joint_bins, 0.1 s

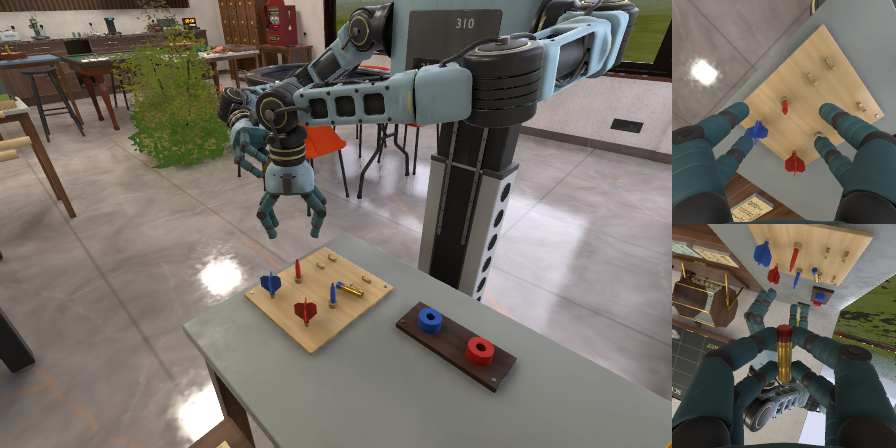R joints -1 56 -6 108 -62 61 -1, 450 -196 201, 25 90 -37, -94 14 -30, 8, tips 19 -11 131, 19 13 130, -19 12 130, -19 -12 130. L joints 83 1 -95 66 87 -81 23, 493 -59 132, -1 -2 -100, -73 68 -1, 62, tips 19 39 131, 19 -39 131, -19 -39 131, -19 39 131. Torso joints 745. Base. Camera 828 403 487, -59 -61 -53, -71 70 -2

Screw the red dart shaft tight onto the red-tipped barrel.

128 128 128 128 128 128 128 0 128 128 128 128 128 128 128 128 128 128 128 128 125 127 127 126 125 131 132 142 128 128 128 128 128 128 128 128 128 128 128 128 128 128 128 128
